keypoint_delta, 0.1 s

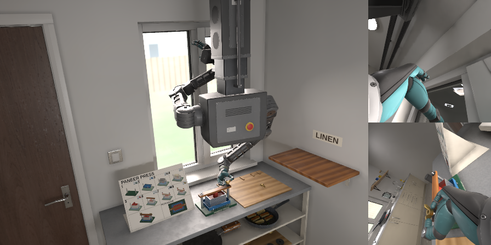R 230 849 1438, 47 12 -87, -85 31 -41, 17, tips 17 24 106, 17 68 107, 7 45 63, -10 43 56. L 91 4 1713, -72 -11 69, 29 85 44, 96, tips 15 12 123, 21 -106 124, 4 -106 125, -13 -107 122. Base. Camera 982, -2 28 96, 100 7 0

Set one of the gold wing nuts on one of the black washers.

R500500499495501499503498502t500501499i501497498m500500501r500499501 L500500500 B500500500
